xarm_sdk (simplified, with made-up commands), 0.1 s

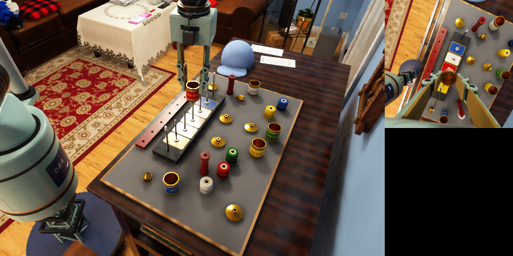R 627 148 203, 0 0 -100, 97 -26 0, 47. Camera 622 -562 707, 0 70 -71, 100 0 0
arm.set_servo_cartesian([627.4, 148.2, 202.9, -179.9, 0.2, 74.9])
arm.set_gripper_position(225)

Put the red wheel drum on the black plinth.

arm.set_servo_cartesian([627.4, 148.2, 199.9, -180.0, 0.1, 74.9])
arm.set_gripper_position(200)
